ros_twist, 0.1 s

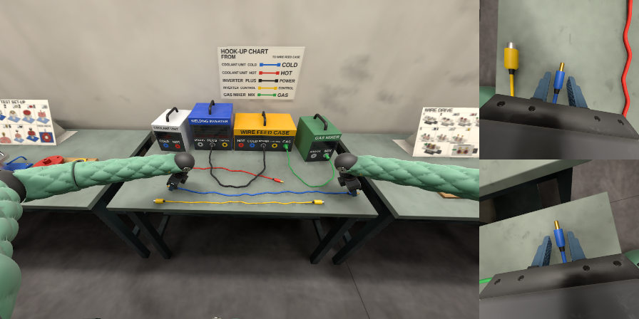R 686 -526 826, 0 -50 -87, -100 0 0, 32. L 677 372 824, 7 50 -86, 99 -14 0, 32. Base. Head 3 40. Camera 147 3 1473, 76 4 -65, 5 -100 0

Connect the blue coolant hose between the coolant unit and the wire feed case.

right_twist: {linear: {x: 0.001, y: 0.000, z: -0.013}, angular: {x: 0.00, y: 0.00, z: 0.00}}
right_gripper: {position: 0.032}
left_twist: {linear: {x: 0.003, y: 0.000, z: -0.014}, angular: {x: 0.00, y: 0.00, z: 0.00}}
left_gripper: {position: 0.032}
cmd_vel: {linear: {x: 0.000, y: 0.000}, angular: {z: 0.00}}
head: {pan: 0.00, tilt: 0.00}
